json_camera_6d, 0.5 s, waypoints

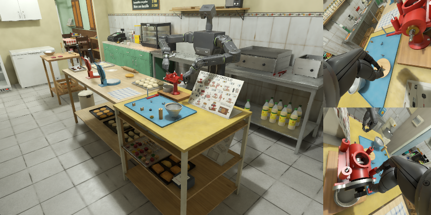R 55 -339 1994, 2 91 41, -4 41 -91, 22, tips 13 15 104, 11 64 105, 6 37 62, -8 34 56, -18 33 50. L 207 -201 1784, 4 91 42, 100 -2 -4, 3, tips 13 -28 105, 13 -49 105, 5 -38 52, -9 -36 47, -18 -35 43. Base. Camera 765, -3 -91 -42
{"right": {"position": [0.055, -0.339, 1.994], "rotation": [0.999, -0.005, -0.042, -0.036, 0.415, -0.909], "gripper": 0.022, "thumb": [0.013, 0.015, 0.104], "index": [0.011, 0.064, 0.105], "middle": [0.006, 0.037, 0.062], "ring": [-0.008, 0.034, 0.056], "little": [-0.018, 0.033, 0.050]}, "left": {"position": [0.207, -0.201, 1.784], "rotation": [0.033, -0.422, 0.906, 0.999, -0.018, -0.045], "gripper": 0.003, "thumb": [0.013, -0.028, 0.105], "index": [0.013, -0.049, 0.105], "middle": [0.005, -0.038, 0.052], "ring": [-0.009, -0.036, 0.047], "little": [-0.018, -0.035, 0.043]}, "base": [0.000, 0.000, 0.000]}

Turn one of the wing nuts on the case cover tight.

{"right": {"position": [0.050, -0.327, 1.968], "rotation": [0.993, -0.074, 0.096, 0.118, 0.411, -0.904], "gripper": 0.021, "thumb": [0.013, 0.016, 0.104], "index": [0.014, 0.063, 0.105], "middle": [0.006, 0.036, 0.062], "ring": [-0.008, 0.034, 0.055], "little": [-0.018, 0.033, 0.050]}, "left": {"position": [0.209, -0.201, 1.784], "rotation": [0.033, -0.423, 0.906, 0.999, -0.017, -0.044], "gripper": 0.000, "thumb": [0.015, -0.044, 0.100], "index": [0.016, -0.033, 0.099], "middle": [0.005, -0.038, 0.052], "ring": [-0.009, -0.036, 0.047], "little": [-0.018, -0.035, 0.043]}, "base": [0.000, 0.000, 0.000]}
